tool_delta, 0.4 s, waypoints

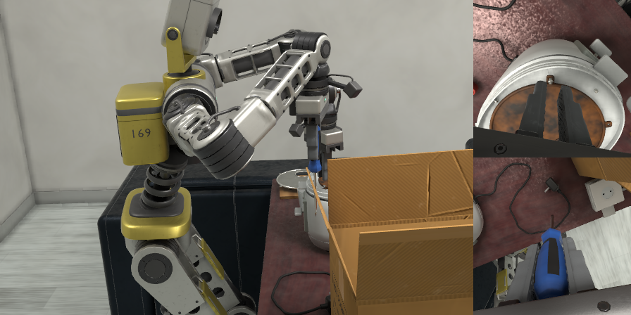R 126 454 1302, 0 100 0, -27 0 -96, 24. L 174 606 1565, 0 100 1, -39 -1 92, 14. Base. Camera 817, -2 33 94, 100 7 0

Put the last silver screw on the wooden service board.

R500500500500500500476 L501498508501500500500
